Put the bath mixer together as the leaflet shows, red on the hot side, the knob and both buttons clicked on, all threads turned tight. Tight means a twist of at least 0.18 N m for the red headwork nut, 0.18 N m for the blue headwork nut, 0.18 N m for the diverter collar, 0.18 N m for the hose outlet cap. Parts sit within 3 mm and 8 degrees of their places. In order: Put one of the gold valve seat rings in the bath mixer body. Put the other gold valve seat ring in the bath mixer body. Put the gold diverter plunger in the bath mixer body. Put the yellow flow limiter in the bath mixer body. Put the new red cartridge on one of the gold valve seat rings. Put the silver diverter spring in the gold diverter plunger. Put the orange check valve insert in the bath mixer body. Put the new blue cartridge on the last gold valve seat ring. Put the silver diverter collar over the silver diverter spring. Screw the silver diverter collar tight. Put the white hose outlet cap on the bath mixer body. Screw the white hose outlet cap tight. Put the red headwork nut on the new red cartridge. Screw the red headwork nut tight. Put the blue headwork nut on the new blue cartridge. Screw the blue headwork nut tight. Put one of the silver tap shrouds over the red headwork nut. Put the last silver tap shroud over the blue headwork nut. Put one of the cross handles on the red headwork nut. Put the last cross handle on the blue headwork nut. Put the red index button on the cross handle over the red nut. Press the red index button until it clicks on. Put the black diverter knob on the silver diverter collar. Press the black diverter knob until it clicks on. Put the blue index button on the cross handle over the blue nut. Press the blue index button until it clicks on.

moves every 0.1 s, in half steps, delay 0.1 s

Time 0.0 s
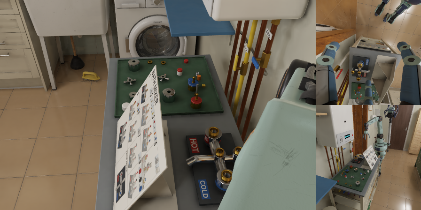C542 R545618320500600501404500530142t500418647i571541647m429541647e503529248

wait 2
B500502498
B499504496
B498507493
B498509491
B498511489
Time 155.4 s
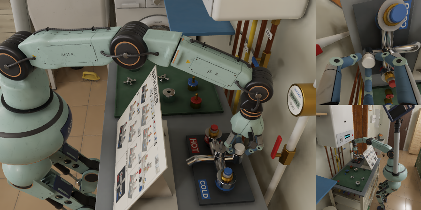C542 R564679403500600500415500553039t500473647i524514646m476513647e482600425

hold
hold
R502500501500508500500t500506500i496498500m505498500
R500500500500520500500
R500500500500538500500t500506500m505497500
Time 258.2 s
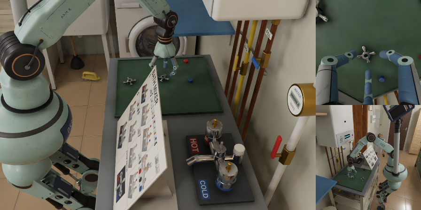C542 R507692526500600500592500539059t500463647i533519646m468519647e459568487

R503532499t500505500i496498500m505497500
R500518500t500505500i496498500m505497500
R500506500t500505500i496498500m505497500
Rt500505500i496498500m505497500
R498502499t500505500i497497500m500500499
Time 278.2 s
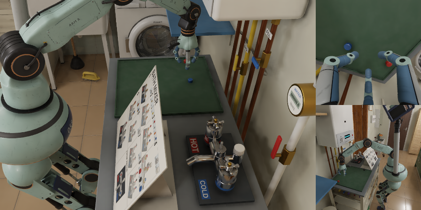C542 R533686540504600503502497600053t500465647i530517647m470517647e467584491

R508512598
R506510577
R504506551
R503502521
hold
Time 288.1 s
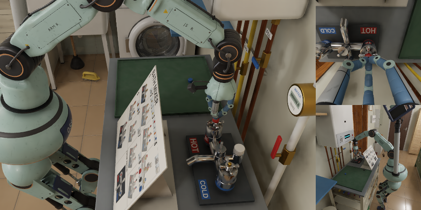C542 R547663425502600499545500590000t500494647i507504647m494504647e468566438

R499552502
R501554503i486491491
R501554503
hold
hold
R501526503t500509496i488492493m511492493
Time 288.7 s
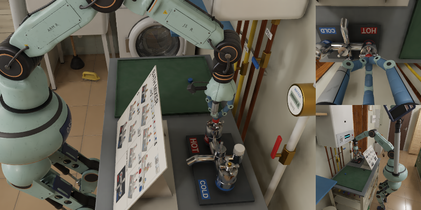C542 R547664425502600499545500590000t500495646i506504646m495504646e469566438

R498500503t500497499i499499498m500498498
R483480503t500484500i512506500m487506500
R464466502500504500500t500480500i516509500m483509500
R443484509500508500500t500484501
R431518523500512500500m491505501
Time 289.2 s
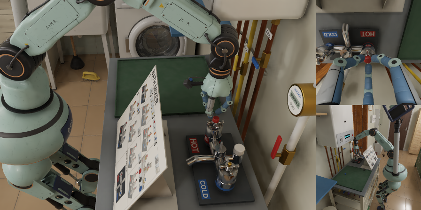C542 R540660426501600499547500588030t500476646i519511646m481511646e463559439

R442554538502516501500i504502501
R460574552502518501500
R474568570499520502500
R481548589500522500500
R483534600500524500500
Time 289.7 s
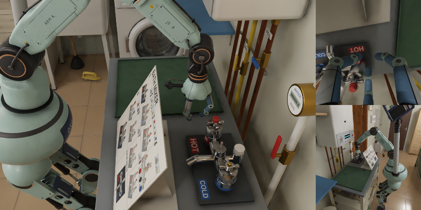C542 R530674440500600500560500580037t500474647i523513647m477513646e462557443

R482526601502524501500
R475522601502522501500
R461520597500520500500
R443520580500520500500
R424522565502518501500
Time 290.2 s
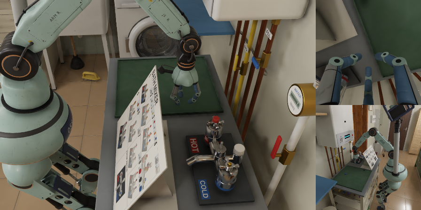C542 R522681467500600499575500566037t500474647i523513647m477513646e462558456

R409520542502514501500
R399520521502510501500
R396520504502506501500
R401518493
R419516488
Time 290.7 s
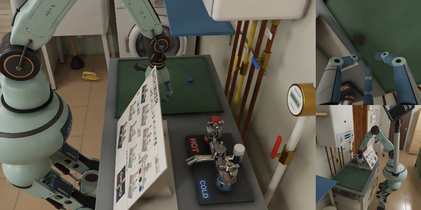C542 R496687474500600500582500557037t500474647i523513647m477513646e454551461

R441512491
R467506495
R489502498
hold
hold
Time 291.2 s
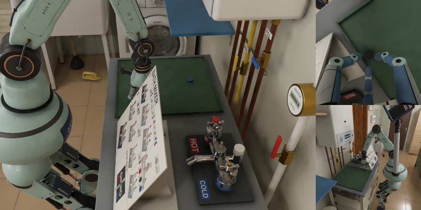C542 R485689473500600501582500557037t500474647i523513647m477513646e450548460

R501518503498500499500
R501534503
R501536503
R500528500
R500516500
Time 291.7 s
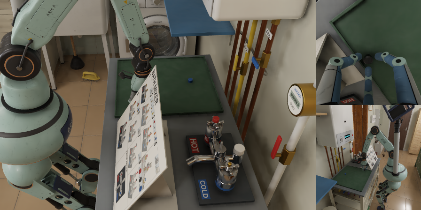C542 R485695473500600500582500558037t500474647i523513647m477513646e454552462

hold
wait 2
Rt500505500i495498500m504498500
hold
Rt500505500i495497500m504498500
Rt500505500i495497500m504497500
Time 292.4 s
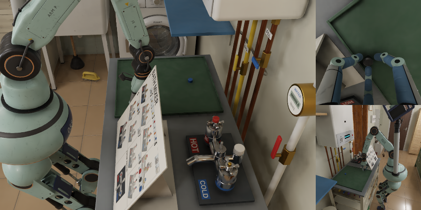C542 R485696473500600500582500557030t500477647i520512647m480512647e456553462

Rt500505500i495497500m504497500
Rt500505500i495497500m504497500
Rt500503498i497498498m503498498
Rt500507496i491494495m510494495
Rt500512494i485491491m516491491
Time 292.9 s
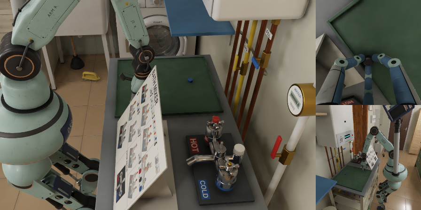C542 R485696473500600500582500557022t500481647i516509648m482510647e456553462

Rt500513494i484491491m517490491
Ri484491491m516491491
hold
hold
R502482501
R511464502
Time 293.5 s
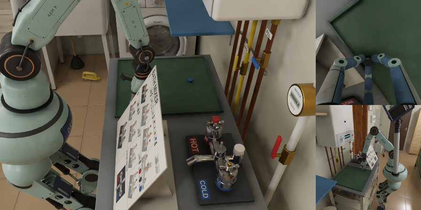C542 R485696473500600500582500557020t500482646i515509646m484510646e456553462

R535456509
R563462514
R586470512
R594478504
R597480486
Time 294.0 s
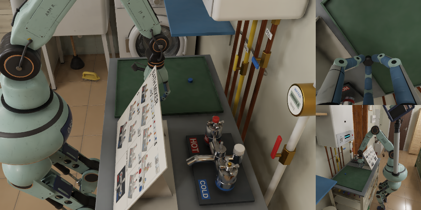C542 R503685475500600500582500557020t500482646i515509646m484510646e455552461

R590480467
R580482446498492499500
R570482429498486499500
R555482419501482498500
R545480412501480498500
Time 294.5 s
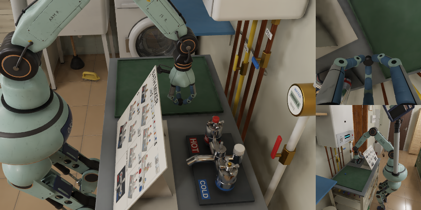C542 R522681462500600500578501563020t500482646i515509646m484510646e461557456

R536480408500478500500
R531478408500478500500
R529466411498476499500
R526452416498476499500
R524440422498478499500
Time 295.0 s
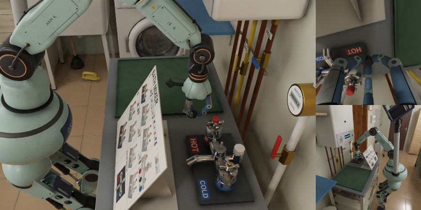C542 R531673438500600500562500578020t500482646i515509646m484510646e463558444

R523438424500478500500
R528458420500480500500i483492491
R535480413500482500500
R544498414500488500500
R549504417498492499500
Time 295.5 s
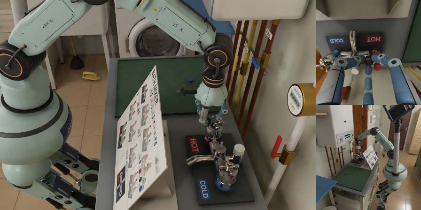C542 R541662413500600501546500589020t500482646i515509646m484510646e465562432

R544508436
R536506454
R520504477
hold
R500500500
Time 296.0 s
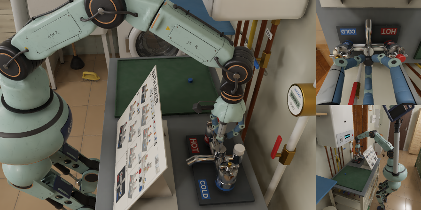C542 R548663403500600500545500589020t500482646i515509646m484509646e470571427

hold
R500502500
R502512501
R503522502
R502522501502500501500
R500518500
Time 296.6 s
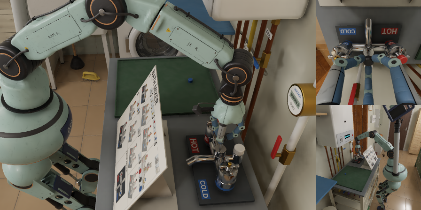C542 R549666403500600500545500589020t500482646i515509646m484509646e471573427

R500510500
hold
hold
hold
Rt500506497i491496496m508495496
Rt500501500i499500500m501500500
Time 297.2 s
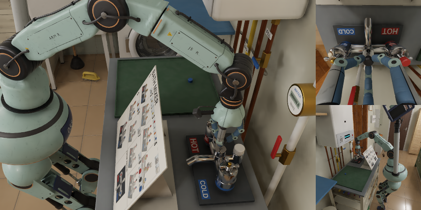C542 R549668403500600500545500589020t500482646i515509646m483510646e471574427

Rt500498500i502501500m498501500
Rt500496500i504502500m497502500
Rt500496500m497502500
Rt500497500
Rt500498500i502501500
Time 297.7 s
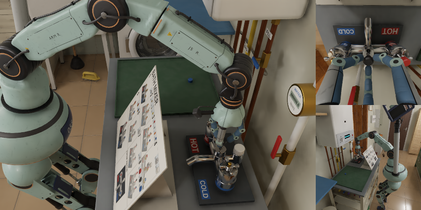C542 R549668403500600500545500589029t500478647i519511647m480512647e471574427

Rt500498500i502501500
R500490500
R499474502
R499470502
hold
hold
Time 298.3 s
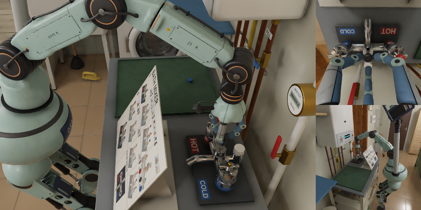C542 R548663403500600500545500589033t500476647i521512647m479512647e470572427

hold
Rt500505500i495497500m505497500
hold
Rt500505500m505497500
Rt500505500i495497500m505497500
Rt500505500i495497500m505497500
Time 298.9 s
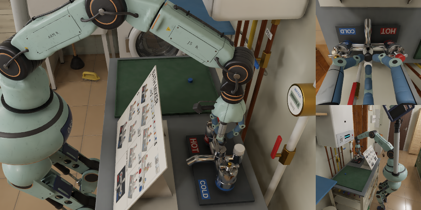C542 R548663403500600500545500589023t500480647i517510647m483510647e470572427

Rt500505500i495497500m505497500
Rt500505500i495497500m505497500
Rt500505500i495497500m505497500
Rt500505500i495497500m505497500
Rt500505500i495497499m505497499
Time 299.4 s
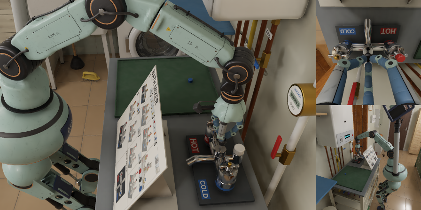C542 R548663403500600500545500589007t500488647i510506647m490506647e470572427

Rt500505500i495497499m505497499
Rt500501500i498499499m503498499
R500504500t500504498i494496497m506496497
R500510500t500505497i493496496m507496496
R500516500i493496497
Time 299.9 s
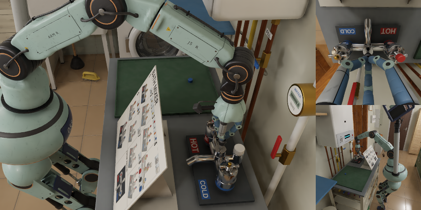C542 R548664403500600500545500589000t500492647i507504647m493504648e470572427

R500520500
R498528499t500506497i492496496m508496496
R499538497t500510495i487493492m513493492
R501544498t500512494i484491490m516491490
R500552500
